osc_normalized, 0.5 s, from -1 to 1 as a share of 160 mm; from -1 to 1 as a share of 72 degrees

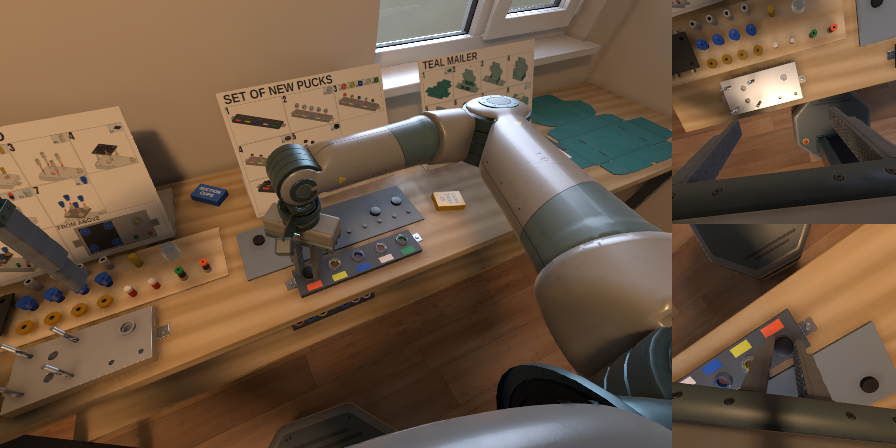R 454 -62 792, -1 0 -100, 58 82 -1, 28. L 388 296 1014, 0 0 -100, 0 -100 0, 128. Camera 128 -22 1320, 62 -19 -76, -29 -96 0

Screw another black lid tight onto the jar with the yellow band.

[-0.003, -0.007, 0.038, -0.002, -0.001, 0.011, 0.34, 0.000, 0.001, 0.000, 0.000, 0.000, 0.000, -1.00]
